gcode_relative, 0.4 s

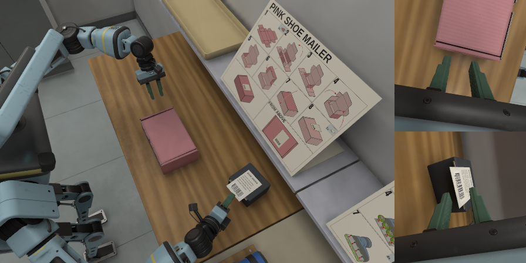R 665 -406 915, 84 46 -30, 32 5 95, 30. L 600 114 986, 0 -42 -91, -100 -1 0, 30. Base. Camera 404 -673 1905, 24 49 -84, 90 -45 0

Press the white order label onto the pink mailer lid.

T1 G91 G1 X22.9 Y11.5 Z-17.7 A1.5 B-9.3 C-0.6 S29.9
